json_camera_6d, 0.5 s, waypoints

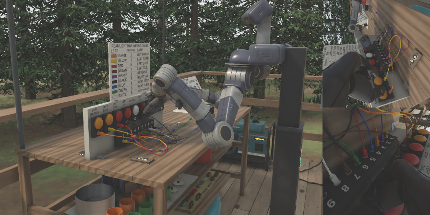R -90 46 1868, -63 48 61, -44 42 -79, 12, tips 15 28 125, 15 67 125, 6 43 73, -10 40 66, -21 39 59. L -54 11 1286, -63 63 46, -46 18 -87, 13, tips 15 -27 124, 15 -67 126, 6 -44 74, -10 -41 66, -21 -39 59. Base. Camera 556, 0 -98 -20
{"right": {"position": [-0.090, 0.046, 1.868], "rotation": [0.637, 0.769, 0.058, -0.441, 0.425, -0.791], "gripper": 0.012, "thumb": [0.015, 0.028, 0.125], "index": [0.015, 0.067, 0.125], "middle": [0.006, 0.043, 0.073], "ring": [-0.010, 0.040, 0.066], "little": [-0.021, 0.039, 0.059]}, "left": {"position": [-0.054, 0.011, 1.286], "rotation": [0.624, 0.760, -0.180, -0.464, 0.176, -0.868], "gripper": 0.013, "thumb": [0.015, -0.027, 0.124], "index": [0.015, -0.067, 0.126], "middle": [0.006, -0.044, 0.074], "ring": [-0.010, -0.041, 0.066], "little": [-0.021, -0.039, 0.059]}, "base": [0.000, 0.000, 0.000]}

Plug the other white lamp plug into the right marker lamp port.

{"right": {"position": [-0.072, 0.033, 1.857], "rotation": [0.639, 0.767, 0.049, -0.451, 0.426, -0.785], "gripper": 0.012, "thumb": [0.015, 0.028, 0.124], "index": [0.015, 0.067, 0.125], "middle": [0.006, 0.043, 0.074], "ring": [-0.010, 0.040, 0.066], "little": [-0.021, 0.039, 0.059]}, "left": {"position": [-0.054, 0.011, 1.286], "rotation": [0.624, 0.760, -0.180, -0.464, 0.175, -0.868], "gripper": 0.013, "thumb": [0.015, -0.027, 0.124], "index": [0.015, -0.067, 0.126], "middle": [0.006, -0.044, 0.074], "ring": [-0.010, -0.041, 0.065], "little": [-0.021, -0.038, 0.059]}, "base": [0.000, 0.000, 0.000]}
